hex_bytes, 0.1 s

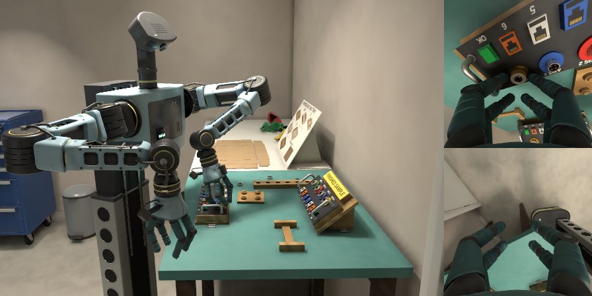R -131 450 799, 0 100 0, -86 0 52, 38, tips 18 -27 131, 19 27 131, -19 26 131, -19 -26 131. L -10 506 1184, 29 95 -14, 44 0 90, 30, tips 19 23 131, 19 -23 131, -19 -13 128, -19 13 128. Base. Camera 561, -1 26 97, 100 3 0

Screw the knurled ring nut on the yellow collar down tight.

800800800800800800A968008008008008008008008008008008008007FE80E7F57B2801720BCE8008008008008008008007EF80C80081780B800800800
